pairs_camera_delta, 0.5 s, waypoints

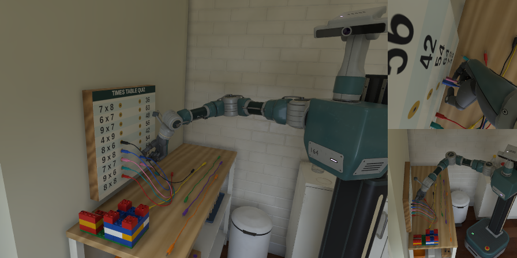R -222 134 1004, -72 65 -25, 19 52 83, 10, tips 17 29 106, 18 65 108, 6 43 74, -10 40 66, -22 39 59. Base. Camera 511, 5 -96 -26

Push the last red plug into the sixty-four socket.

position x=+72 y=-21 z=+9 rotation rx=+5.8 ry=+8.3 rz=-7.2 grip=+1 thumb thumb_x=+0 thumb_y=-1 thumb_z=+0 index index_x=+0 index_y=+0 index_z=+0 middle middle_x=+0 middle_y=+0 middle_z=+0 ring ring_x=+0 ring_y=+0 ring_z=+0 little little_x=+0 little_y=+0 little_z=+0 | base forward=+0 left=+0 turn_left=+0.0
